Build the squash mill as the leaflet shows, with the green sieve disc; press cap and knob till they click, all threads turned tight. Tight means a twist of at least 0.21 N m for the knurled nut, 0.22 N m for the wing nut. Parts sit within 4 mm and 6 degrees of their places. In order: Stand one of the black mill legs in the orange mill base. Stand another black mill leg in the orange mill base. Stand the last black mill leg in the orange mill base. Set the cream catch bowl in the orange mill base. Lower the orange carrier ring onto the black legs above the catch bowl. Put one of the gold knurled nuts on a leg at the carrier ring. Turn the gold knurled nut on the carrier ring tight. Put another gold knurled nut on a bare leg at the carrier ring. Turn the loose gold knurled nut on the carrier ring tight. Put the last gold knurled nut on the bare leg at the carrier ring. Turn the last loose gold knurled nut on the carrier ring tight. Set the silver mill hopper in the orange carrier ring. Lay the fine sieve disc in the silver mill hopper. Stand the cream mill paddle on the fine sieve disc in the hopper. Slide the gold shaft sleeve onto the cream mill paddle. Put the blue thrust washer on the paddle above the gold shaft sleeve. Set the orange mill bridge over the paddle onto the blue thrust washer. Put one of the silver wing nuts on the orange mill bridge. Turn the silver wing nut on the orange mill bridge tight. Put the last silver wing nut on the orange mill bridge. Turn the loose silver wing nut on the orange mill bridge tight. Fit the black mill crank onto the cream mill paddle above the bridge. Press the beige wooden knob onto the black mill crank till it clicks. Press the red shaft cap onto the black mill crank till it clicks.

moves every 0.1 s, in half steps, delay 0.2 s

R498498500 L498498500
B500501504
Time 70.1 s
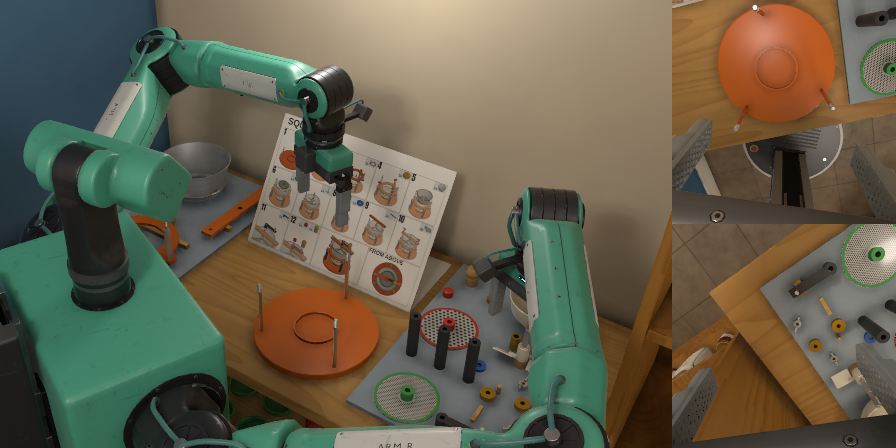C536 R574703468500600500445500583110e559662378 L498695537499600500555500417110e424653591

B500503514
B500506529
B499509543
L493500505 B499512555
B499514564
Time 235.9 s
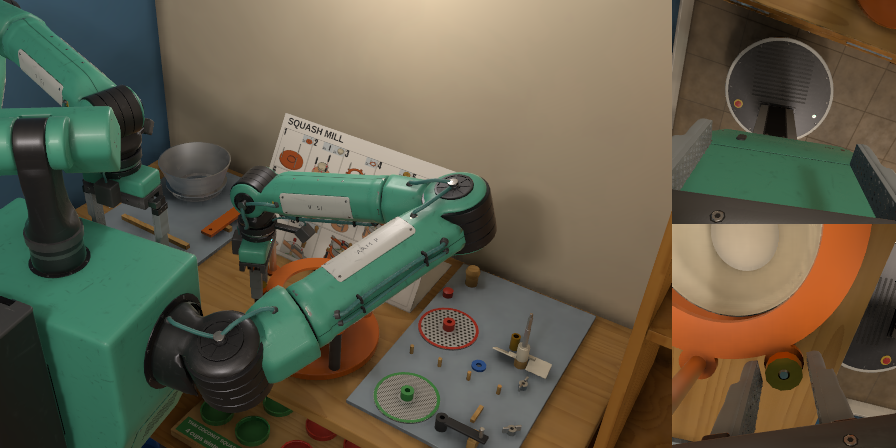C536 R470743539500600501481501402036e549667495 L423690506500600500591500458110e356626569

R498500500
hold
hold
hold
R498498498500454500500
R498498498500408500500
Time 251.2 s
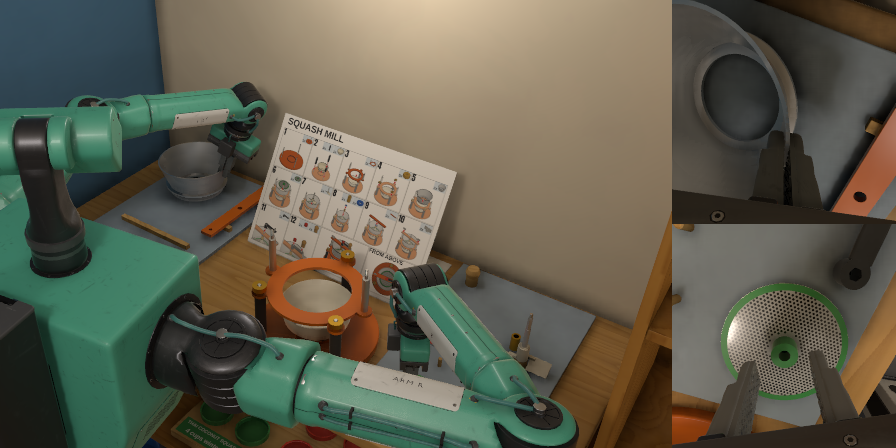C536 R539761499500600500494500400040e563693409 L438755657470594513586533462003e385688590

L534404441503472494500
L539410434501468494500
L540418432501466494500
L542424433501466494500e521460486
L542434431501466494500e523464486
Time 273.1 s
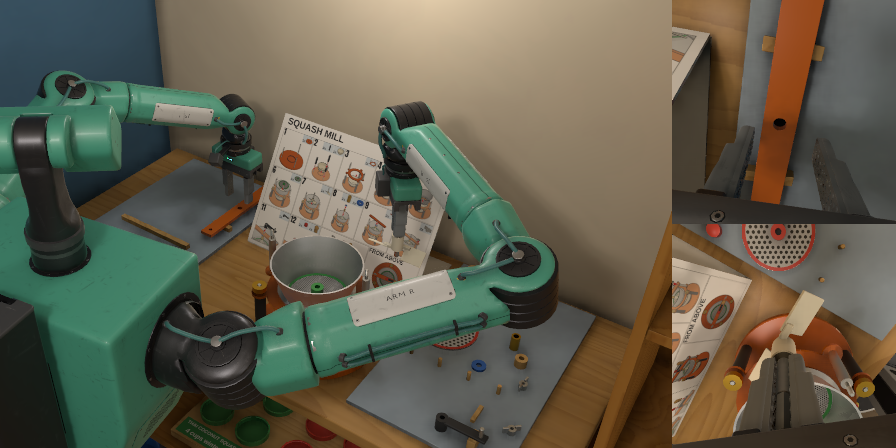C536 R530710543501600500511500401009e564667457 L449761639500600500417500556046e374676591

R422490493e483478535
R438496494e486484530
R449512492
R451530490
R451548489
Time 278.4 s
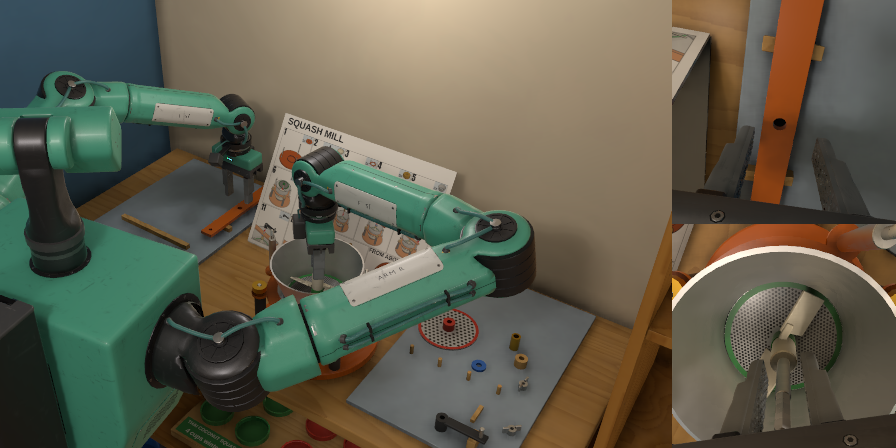C536 R497733541501600501511501401027e560669473 L449761639500600500417500556046e374676591

R510414502500496500508
R517416505500496500500
R527432507500496500500
R541464510500490500500
R557500511500482500500e507510483
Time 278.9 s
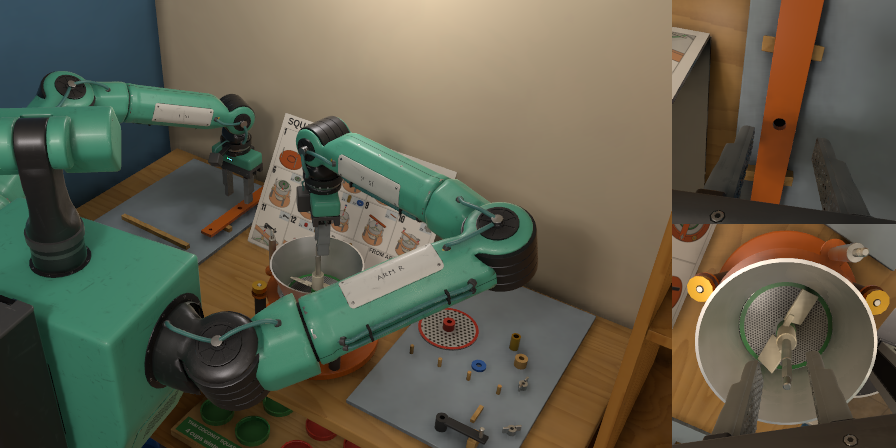C536 R499717541501600501513501401035e559663470 L449761639500600500417500556046e374676591

R577524515500478500500
R591532516500476500500
R597538513500474498500
R600540509500472498500
R598540507500472498500
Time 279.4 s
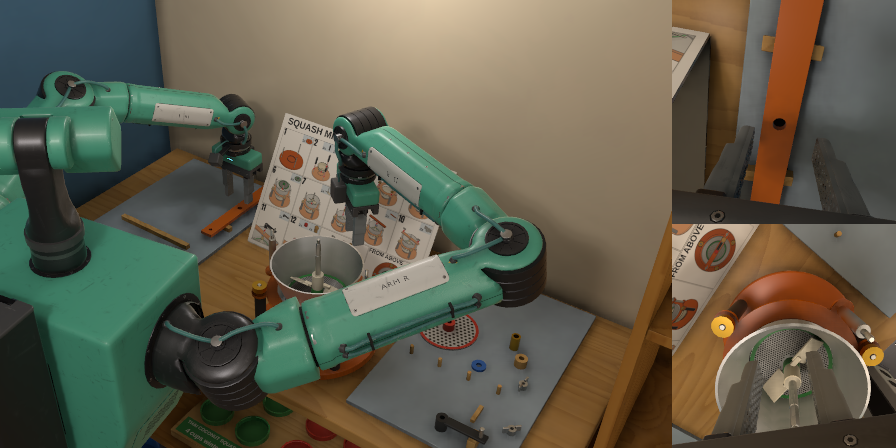C536 R519717545500600500530500405035e563669463 L449761639500600500417500556046e374676591

R599540505500472500500
R596540500500472500500e508524479
R596540496500470498500e506518479
R595540492500470498500
R594542490500468498500
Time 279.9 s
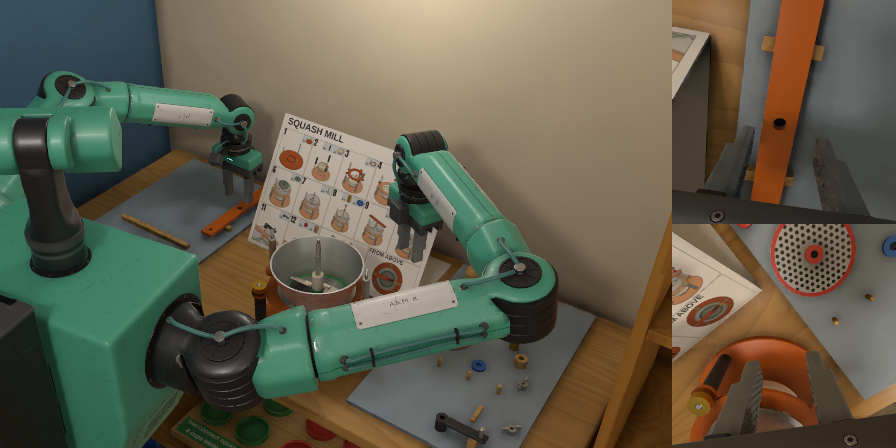C536 R542727547499600500551500414035e566676456 L449761639500600500417500556046e374676591

R595544484500468498500
R594544477500468500500
R591544473502468500500
R590546468502466498500
R584546463500466498500e503516484
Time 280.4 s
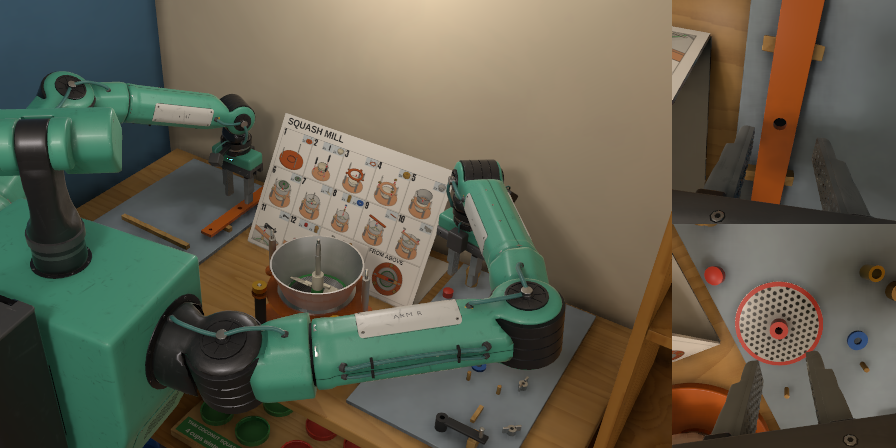C536 R570740543499600499575500434035e567683449 L449761639500600500417500556046e374676591

R581546459500466498500e503516484
R564546462500472500500e502518488
R545548466500478500500e502516492
R524542480500488498500
R508534491
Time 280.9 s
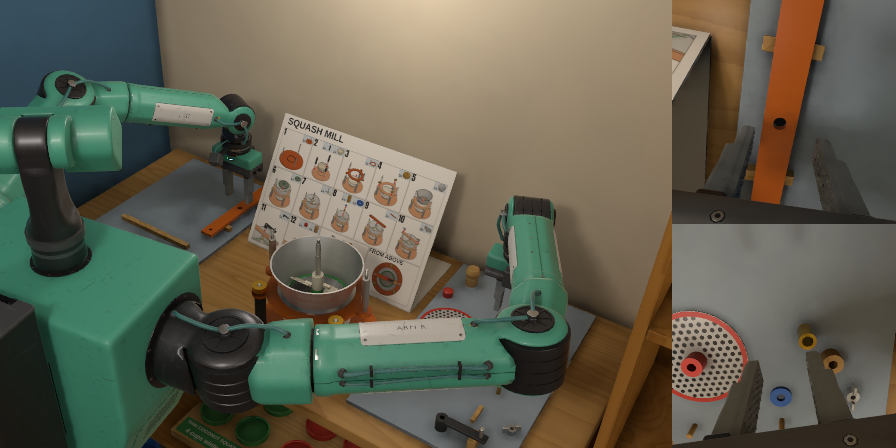C536 R589752534499600500589500455035e568687444 L449761639500600500417500556046e374676591

R498518498
hold
R498498500
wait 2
R496510499
R496526499500498500500
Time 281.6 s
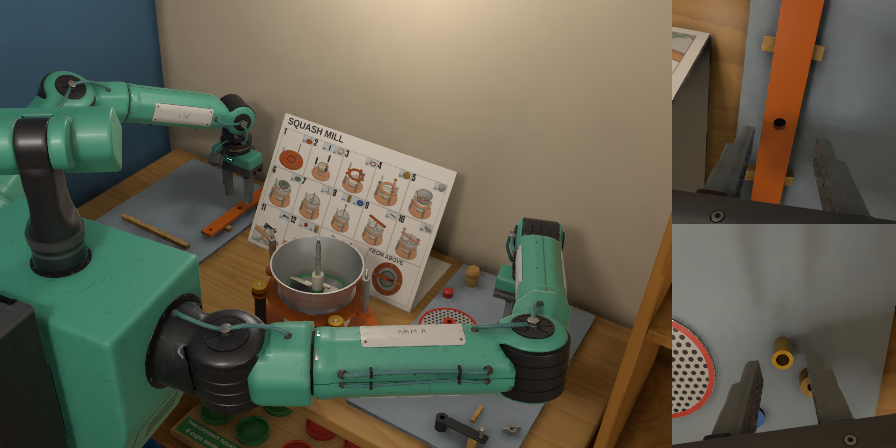C536 R593760531500600500592500460035e568689443 L449761639500600500417500556046e374676591

R496532497
R498528498
R498520500
R496516499
R496508499
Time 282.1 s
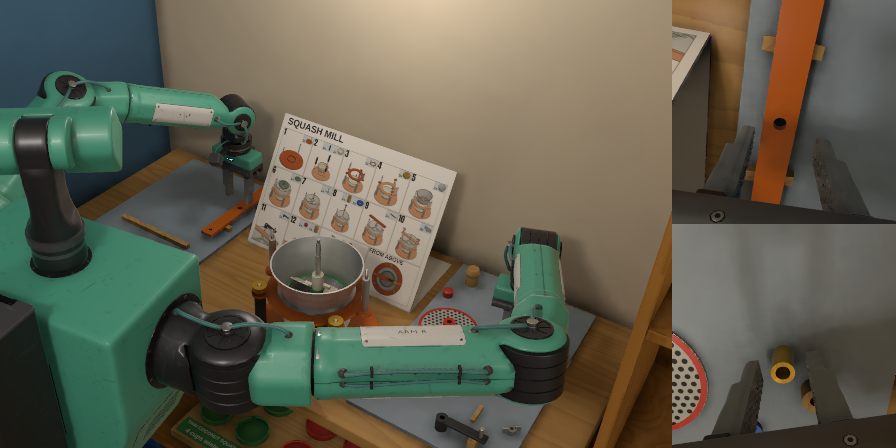C536 R593766531500600500592500461035e568691443 L449761639500600500417500556046e374676591

hold
hold
R498496498502500500465
hold
hold
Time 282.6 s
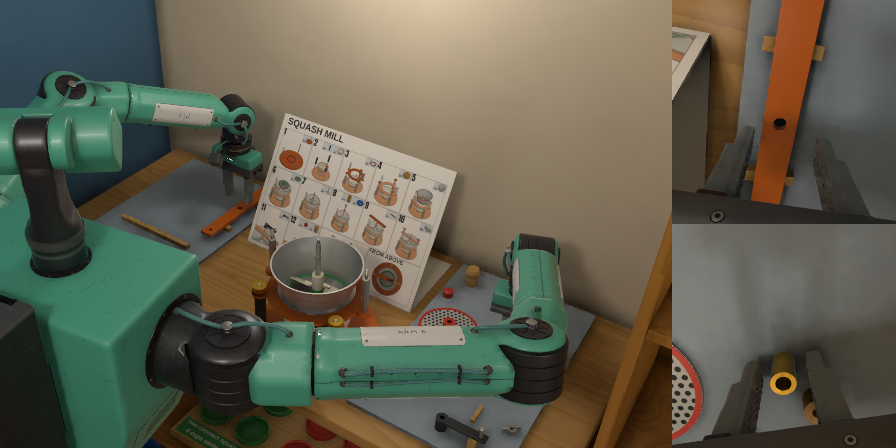C536 R593768531500600500592500461035e568692444 L449761639500600500417500556046e374676591

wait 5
R496496501
hold
hold
hold
R494478499
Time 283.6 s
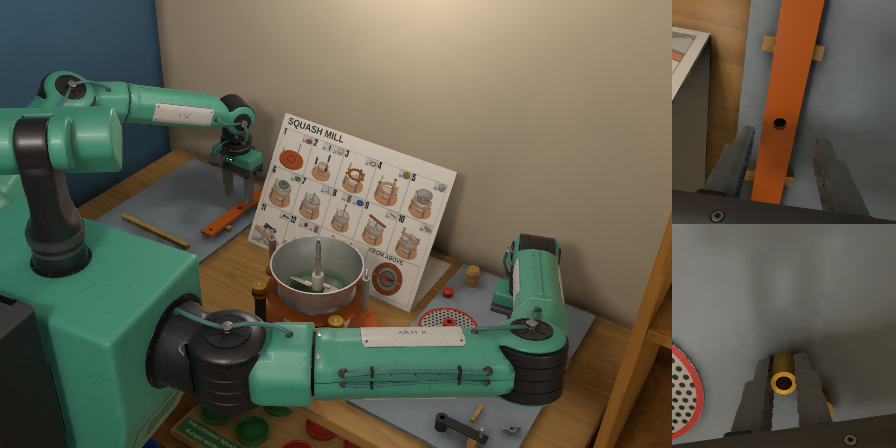C536 R593768532500600500592501461016e568692444 L449761639500600500417500556046e374676591

R486458499
R461440503
R436432504
R420430505498500500500
R413434508e499480506
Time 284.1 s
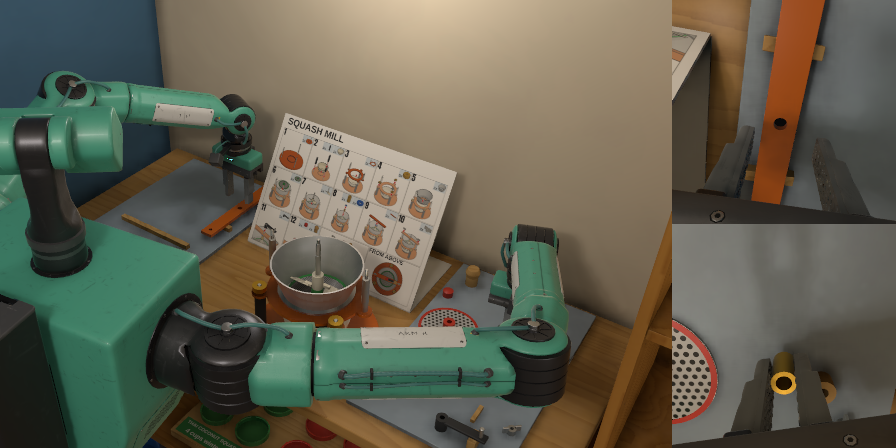C536 R588760532500600501592500461016e568689441 L450761639500600500417500556046e374676591

R409436509e498476508
R407438508
R407438506
R409438507
R411438507
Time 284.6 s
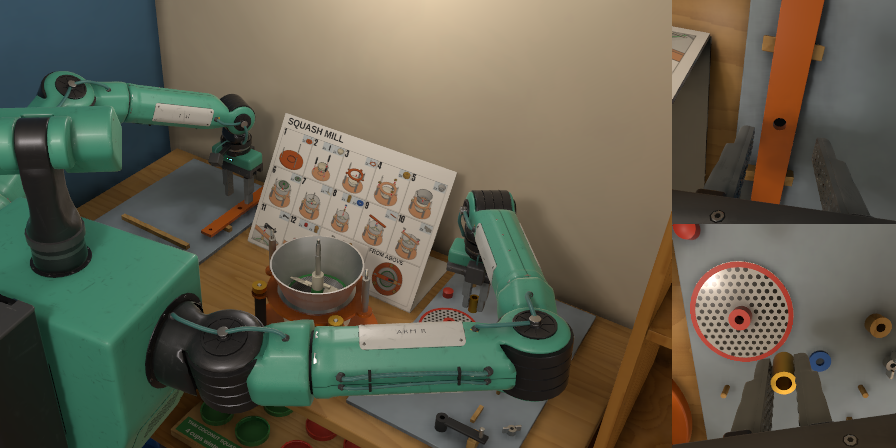C536 R568745534500600500592500461016e568685441 L449761639500600500417500556046e374676591

R409438507
R409438507e494468533
R409438507
R407438508
R409438507
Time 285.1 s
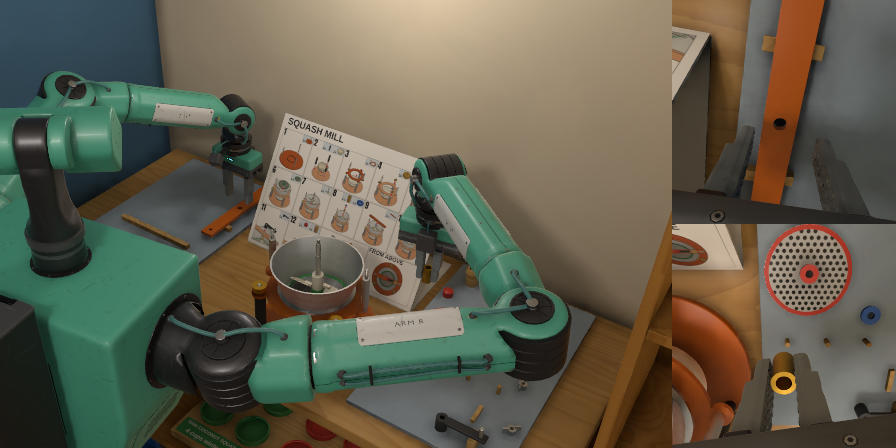C536 R543728536500600500592500461016e567677448 L449761639500600500417500556046e374677591

R409438507
R409438507
R409440507e482458551
R409438507e478452553
R413442508
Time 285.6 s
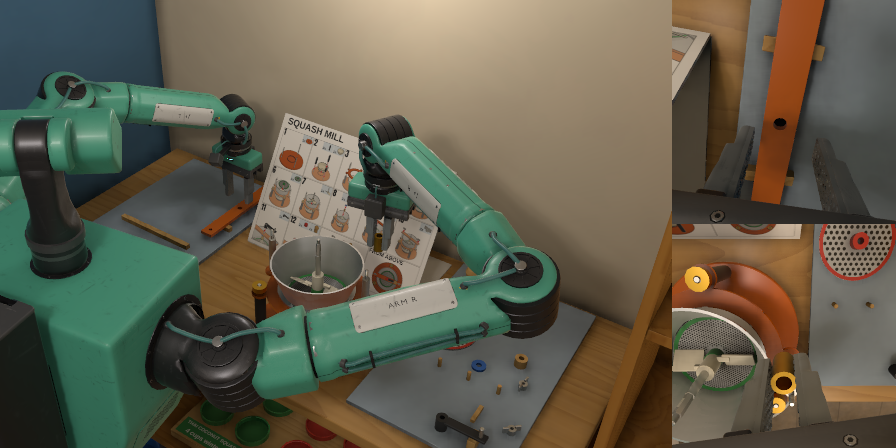C536 R522714539501600500592500461016e564670457 L449761639500600500417500556046e374677591

R419448507
R432462505
R447480502
R467502500
R484516499
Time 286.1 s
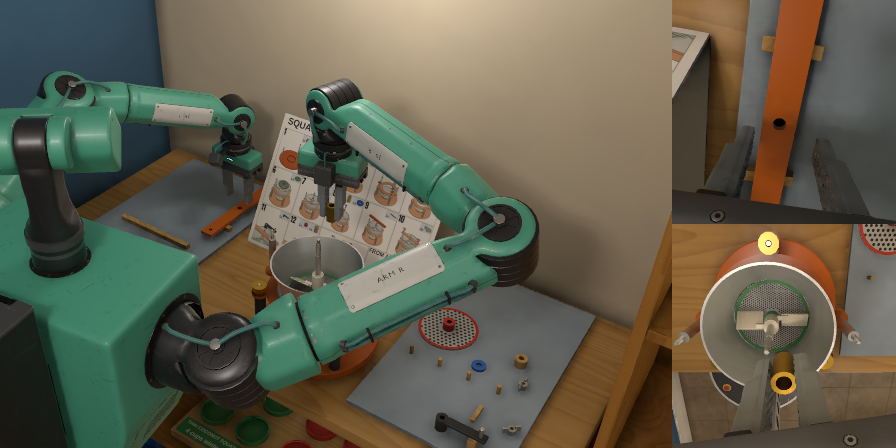C536 R501701541501600500592500461016e558659469 L449761639500600500417500556046e374676591

R494516499
hold
hold
R498498498
hold
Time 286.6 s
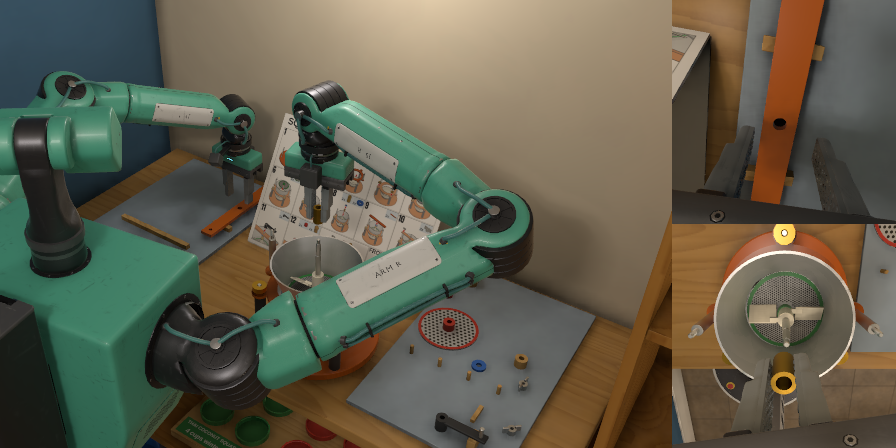C536 R497703541500600500592500461016e557659472 L449761639500600500417500556046e374676591

hold
hold
R500500498
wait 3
R498514498500498500500
R498528498
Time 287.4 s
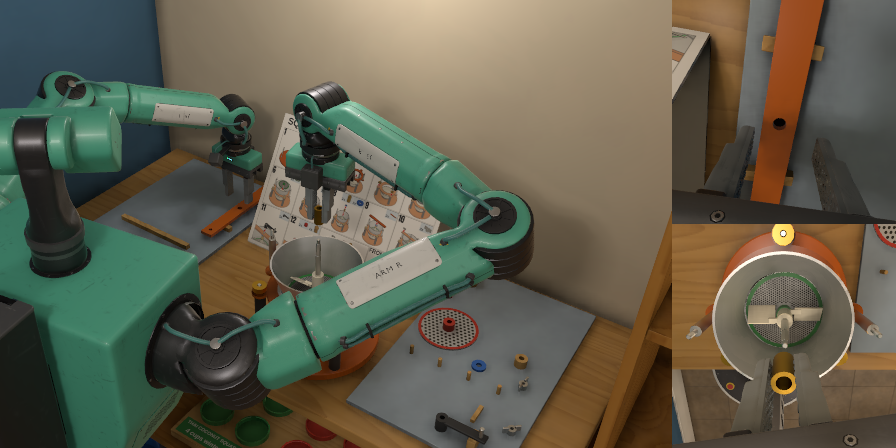C536 R497703541500600500592500461016e558660472 L449761639500600500417500556046e374676591

R499534496
R499530496
R498522498e502504500
R496514497
R496508497
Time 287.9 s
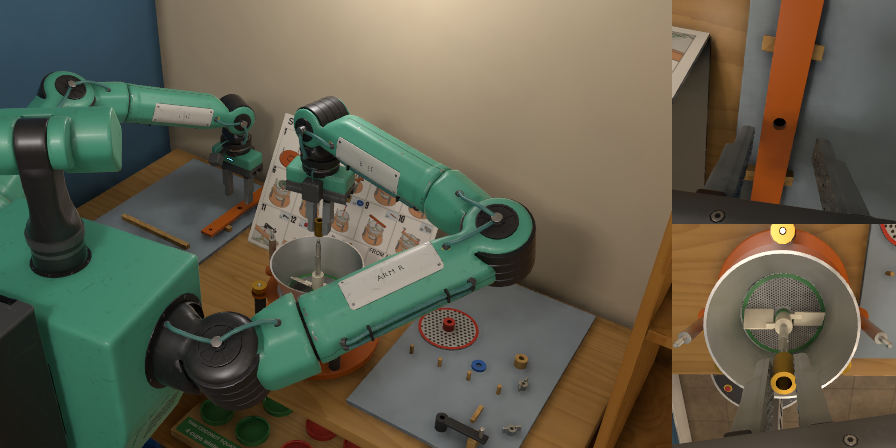C536 R498710541500600500592500461016e559663472 L449761639500600500417500556046e374676591

R498508500
R498510500
R498510500
R498510498
R498510498
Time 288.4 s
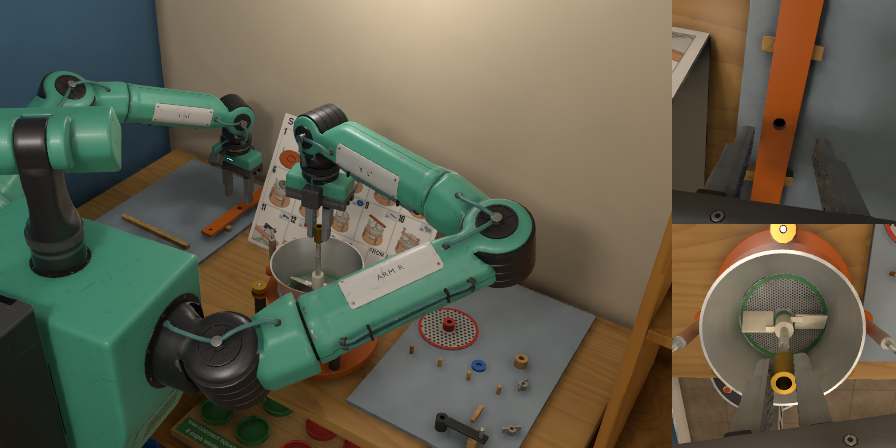C536 R497714541500600500592500461016e559663472 L449761639500600500417500556046e374676591

R498506498
hold
hold
R498514498
R498530498
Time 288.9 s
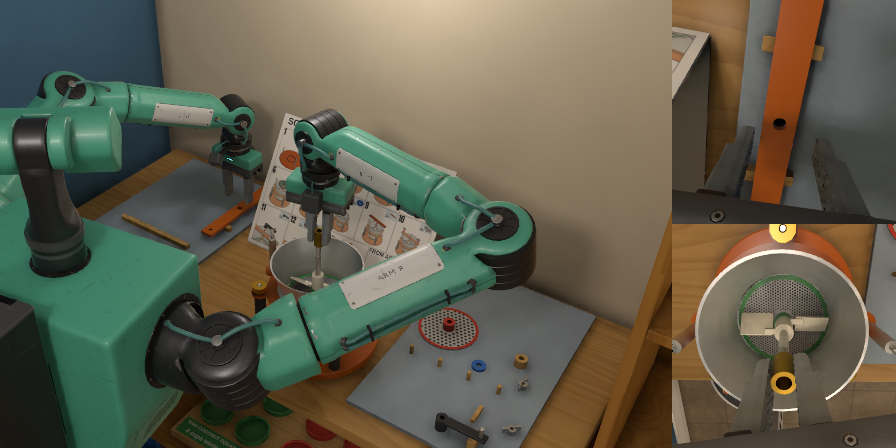C536 R497715541500600500592500461016e559664472 L449761639500600500417500556046e374676591

R498544498500502502500
R496546497
R496544497
R496540497
R498530498
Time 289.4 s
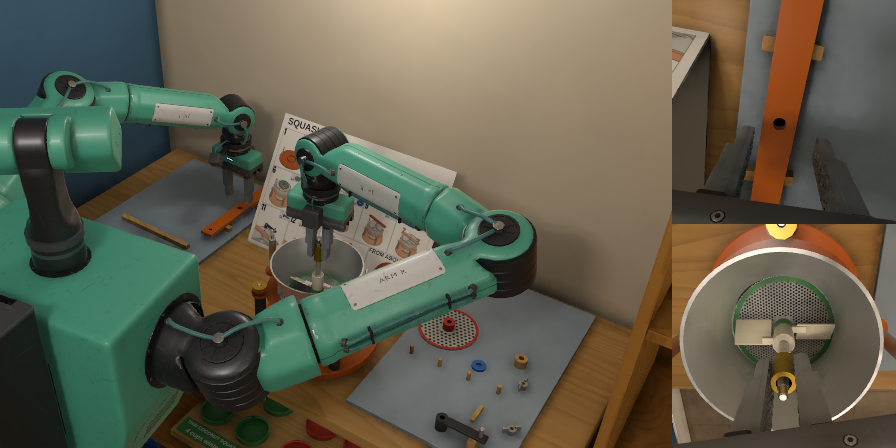C536 R497726541499600500592501461016e560669473 L449761639500600500417500556046e374676591

R498520498
R498512500
R498510500
hold
hold
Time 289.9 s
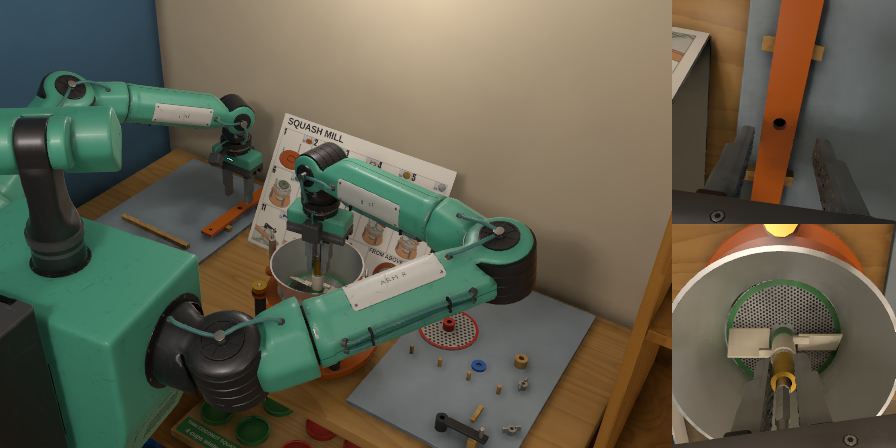C536 R497732541499600500592501461016e561672473 L449761639500600500417500556046e374676591

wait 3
R498500498
R498502498
R498504498
R498498498
hold
R498498500
hold
hold
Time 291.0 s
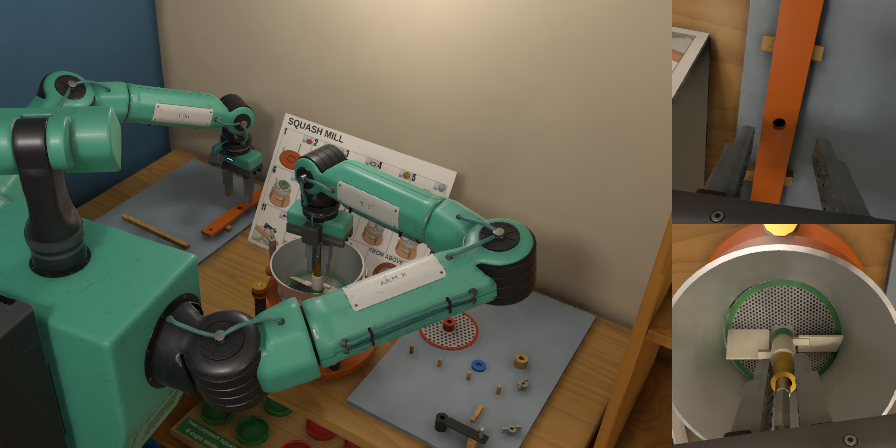C536 R497732541499600500592501461016e561672473 L449761639500600500417500556046e374676591

hold
R498498498500500500518
hold
hold
hold
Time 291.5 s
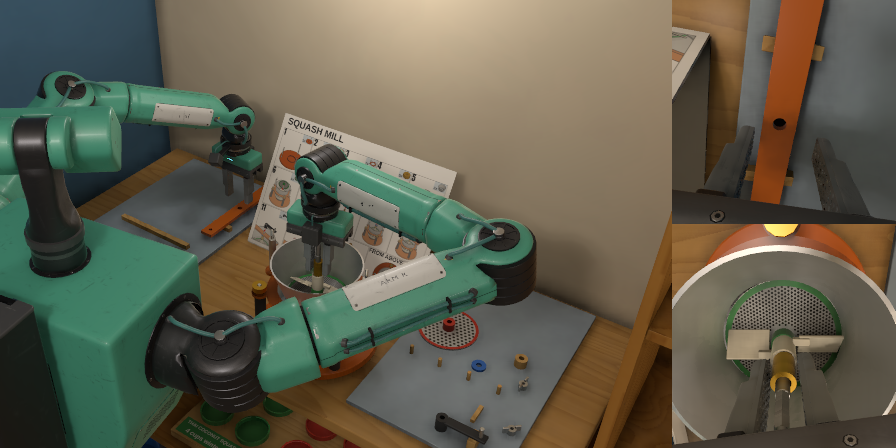C536 R497732541499600500592501461033e561672473 L449761639500600500417500556046e374676591

R498492500
R498474500
R500450498
R505426497
R509412496500500500510
R511420494
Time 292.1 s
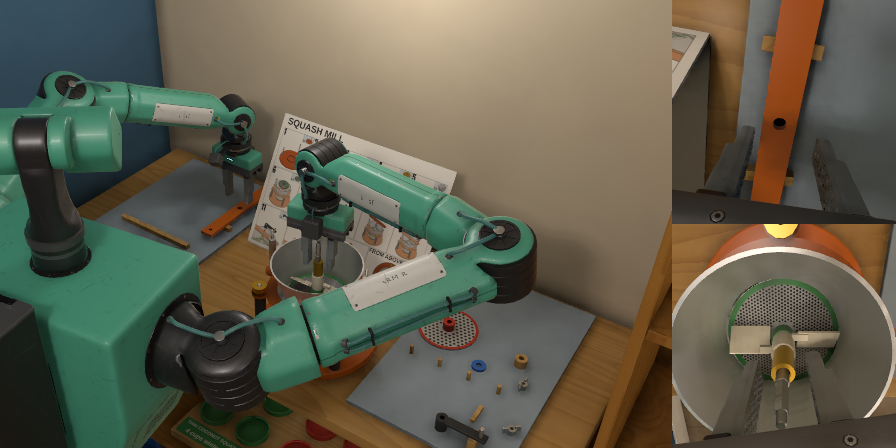C536 R498725541499600500592501461034e561669472 L449761639500600500417500556046e374676591

R516436493
R526458491e502486478
R537476489
R541490486
R546502484500500498500
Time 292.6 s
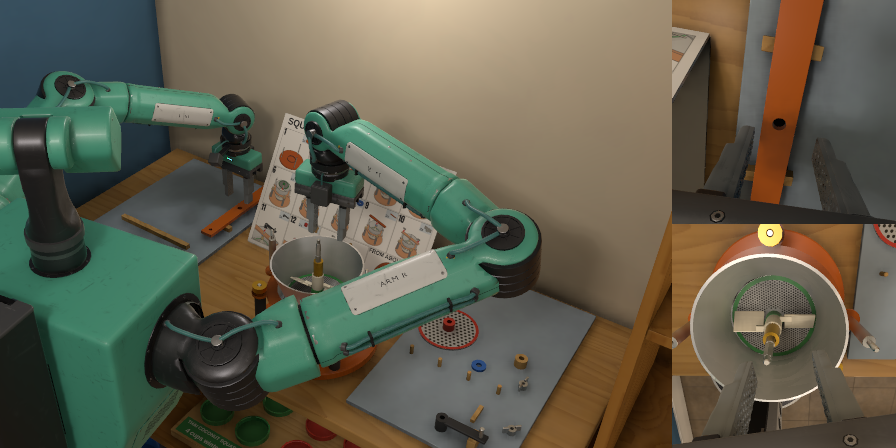C536 R503709539499600500592501461044e561665466 L449761639500600500417500556046e374676591

R556516482
R569528479
R582538475
R589546472
R587552472e512534439
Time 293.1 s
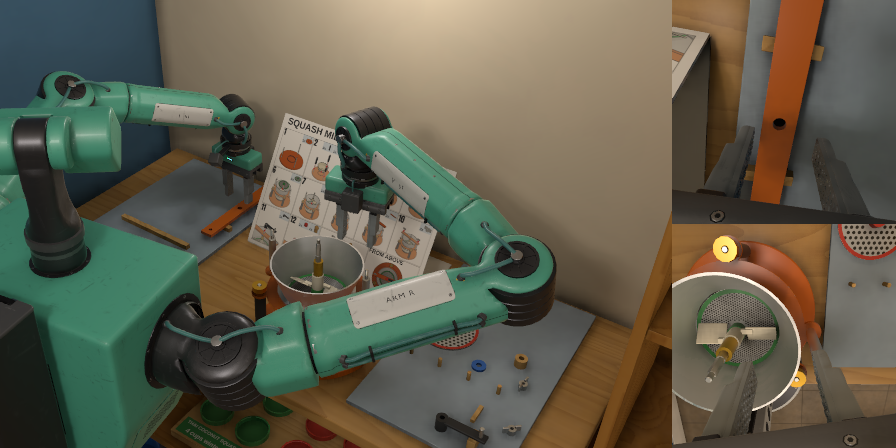C536 R516712535499600500592501461044e564670457 L449761639500600500417500556046e374676591

R585556474
R580560475
R580564475
R580566477
R578568476
